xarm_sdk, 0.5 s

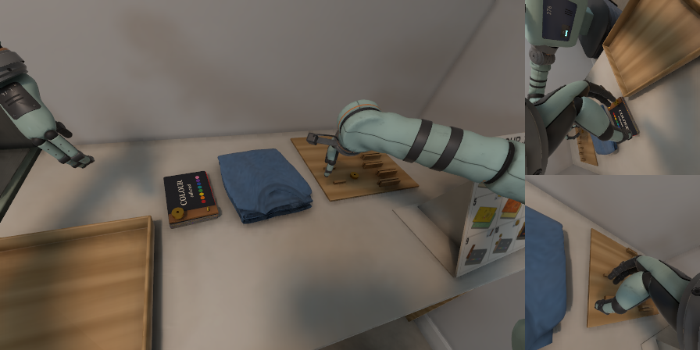R 578 -420 82, 0 0 -100, 76 -65 0, 43, tips 13 11 105, 18 67 105, 3 67 106. L 648 102 180, 35 -29 -89, 90 35 24, 56, tips 12 -5 104, 18 -74 105, 4 -74 105. Base. Head -24 26. Camera 247 -39 451, 64 -37 -68, -39 -91 13
right.set_servo_cartesian([578.3, -419.7, 81.7, -180.0, 0.2, 49.2])
right.set_gripper_position(454)
right.move_thumb(12.8, 11.2, 104.5)
right.move_index(18.0, 66.8, 105.2)
right.move_middle(3.2, 67.0, 105.6)
left.set_servo_cartesian([648.3, 101.7, 180.1, 164.7, 22.6, 105.3])
left.set_gripper_position(594)
left.move_thumb(12.4, -4.8, 104.2)
left.move_index(18.1, -73.8, 105.4)
left.move_middle(3.5, -73.7, 105.4)
base.move(0.0, 0.0, 0.0)
head.move(-24.1, 26.1)

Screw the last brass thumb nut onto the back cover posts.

right.set_servo_cartesian([579.8, -535.2, 68.1, -180.1, 0.5, 22.9])
right.set_gripper_position(451)
right.move_thumb(13.1, 11.5, 104.5)
left.set_servo_cartesian([648.4, 101.7, 180.0, 164.7, 22.6, 105.3])
left.move_thumb(12.4, -4.7, 104.1)
left.move_index(18.0, -74.0, 105.4)
left.move_middle(3.6, -73.9, 105.4)
head.move(-24.1, 26.0)
